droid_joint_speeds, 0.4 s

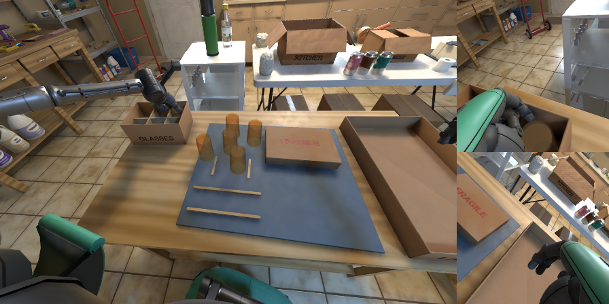R joints 107 85 -89 113 90 -61 8, 502 -326 205, 0 0 -100, 93 37 0, 60, tips 15 9 124, 23 84 125, 7 85 125, -10 40 66, -21 39 60. L joints 110 70 -116 94 50 -56 112, 613 442 92, 35 -19 -92, -46 -89 1, 33, tips 15 -14 125, 15 -79 125, 6 -43 74, -10 -40 64, -22 -40 58. Torso joints 209. Base. Head 20 40. Camera 151 29 474, 60 26 -75, 34 -94 -6

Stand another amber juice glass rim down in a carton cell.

[0.00, 0.00, 0.00, 0.00, 0.00, 0.00, 0.00, 0.37, 0.000, 0.000, 0.000, 0.000, 0.000, 0.000, 0.000, 0.000, 0.000, 0.000, 0.000, 0.000, 0.000, 0.000, 0.000, 0.15, 0.12, 0.13, 0.14, 0.14, -0.15, -0.28, 0.59, 0.000, 0.011, 0.000, 0.000, -0.012, 0.000, 0.000, 0.000, 0.000, 0.000, 0.000, 0.005, 0.002, 0.002, 0.004, 0.000, 0.000, 0.000, 0.000, 0.00, 0.00]
